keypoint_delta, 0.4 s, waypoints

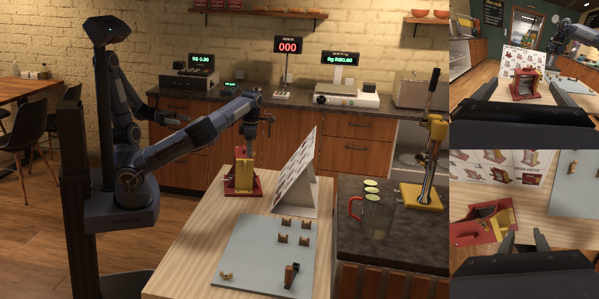R 120 650 1660, 1 100 0, -6 0 -100, 40. L -181 620 1966, 94 7 -34, -33 -11 -94, 110. Base. Camera 886, 1 36 93, 100 -3 0

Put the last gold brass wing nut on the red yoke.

R485516400504499496493499506 L500500500500500500500500500 B500500500
